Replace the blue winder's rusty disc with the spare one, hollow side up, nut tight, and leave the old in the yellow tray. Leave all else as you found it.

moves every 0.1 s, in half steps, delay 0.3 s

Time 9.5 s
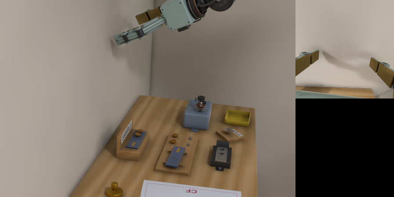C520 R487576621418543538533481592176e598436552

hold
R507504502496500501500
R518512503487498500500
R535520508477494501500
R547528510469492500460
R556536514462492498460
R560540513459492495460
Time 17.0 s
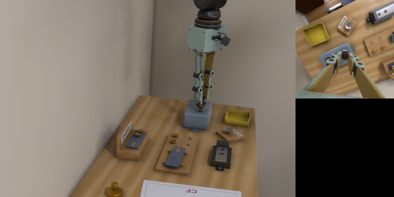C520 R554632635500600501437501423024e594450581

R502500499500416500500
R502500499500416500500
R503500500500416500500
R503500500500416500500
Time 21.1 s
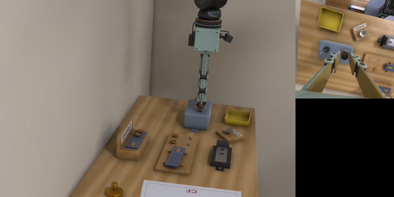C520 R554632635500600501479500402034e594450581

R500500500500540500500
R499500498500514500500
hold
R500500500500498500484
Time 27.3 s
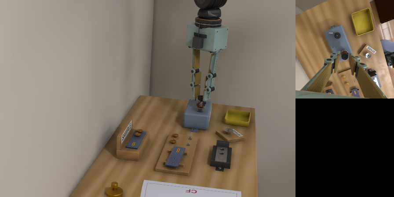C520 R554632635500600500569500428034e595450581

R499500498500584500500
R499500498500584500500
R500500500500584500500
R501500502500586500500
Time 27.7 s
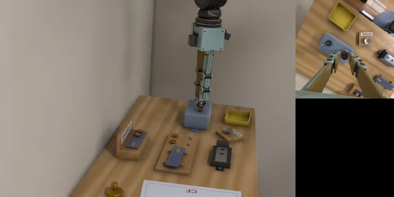C520 R554632635500600500514500401034e595450581

R500500500500586500500
R500500500500584500500
R500500500500584500500
R500500500500584500500
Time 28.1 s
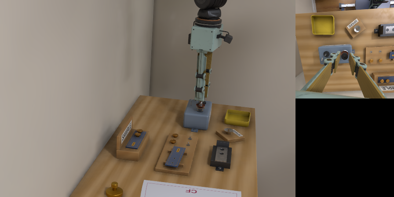C520 R554632635500600500454500411034e595450581

R500500500500586500500
R500500500500586500500
R500500500500584500500
R500500500500584500500
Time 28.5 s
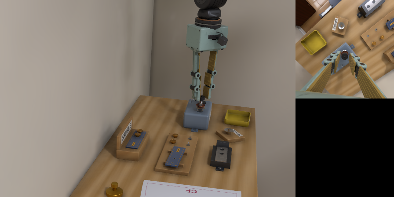C520 R554632635500600500411500455034e595450581

R500500500500586500500
R500500500500586500500
R500500500500584500500
R500500500500584500500
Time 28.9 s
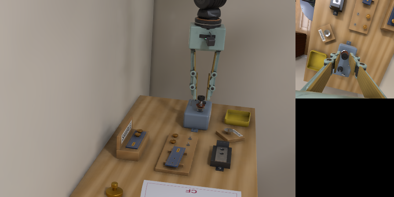C520 R554632635500600500401500516034e594450581

R500500500500584500500
R500500500501584502500
R500500500501586502500
R500500500500586500500
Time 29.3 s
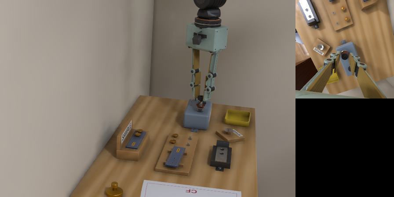C520 R554632635500600500429500571034e594450581

R500500500500586500500
R500500500500584500500
R500500500500584500500
R498500501500584500500
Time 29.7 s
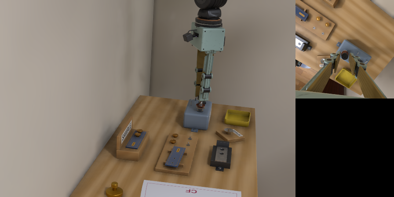C520 R554631635500600500485500599034e595450581

R500500500500582500500
R502500499500556500500
R500500500500524500500
hold
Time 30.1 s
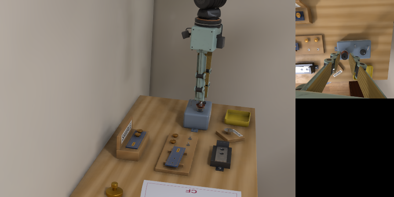C520 R554632635500600500545500589034e595450581

R500500500500500500484
hold
hold
hold
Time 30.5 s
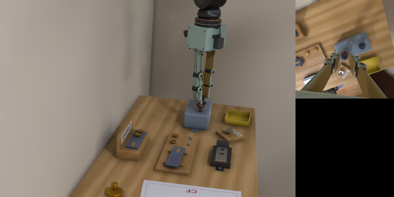C520 R554631635500600500567500574034e595450581

hold
hold
hold
R500500500500498500490
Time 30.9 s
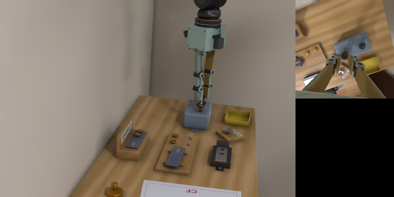C520 R554632635500600500567500575025e595450581

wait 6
R500502500
hold
hold
R500502500500466500500
R500502500500432500500
R500502500500416500500
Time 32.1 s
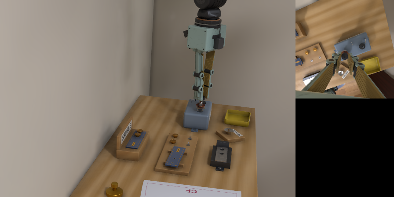C520 R554632635500600500566500575024e595450581

R500502500500414500500
R500502500500412500500
R500502500500412500500
R500502500500414500500
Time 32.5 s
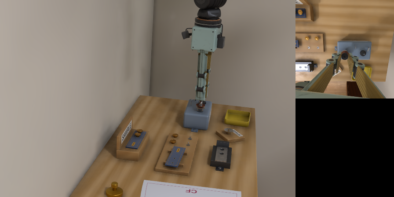C520 R554632635500600500525500597024e595450581

R500502500500414500500
R500502500500414500500
R500502500500414500500
R500502500500412500500
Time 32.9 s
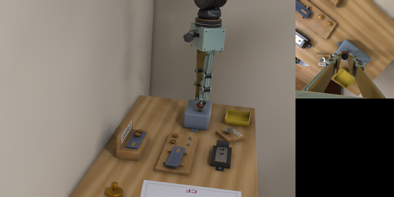C520 R554632635500600500463500593024e595450581

R500502500500412500500
R500502500500414500500
R500502500500414500500
R500502500500414500500
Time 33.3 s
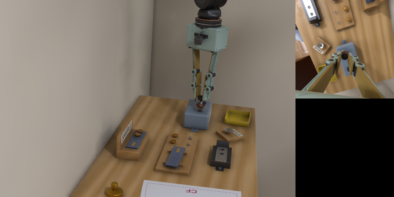C520 R554632635500600500416500554024e595450581

R500502500500414500500
R500502500500414500500
R500502500500414500500
R500502500500414500500
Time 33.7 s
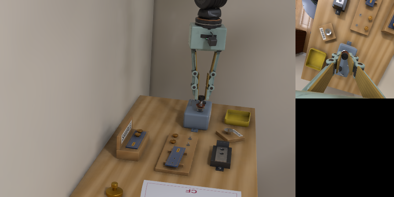C520 R554631635500600500400500494024e595450581

R500502500500414500500
R500502500500414500500
R500502500500414500500
R500502500500414500500
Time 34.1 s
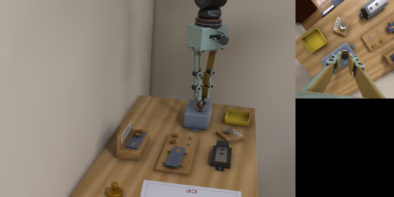C520 R554631635500600500423500436024e595450581

R500502500500414500500
R500502500500414500500
R500502500500414500500
R500502500500414500500
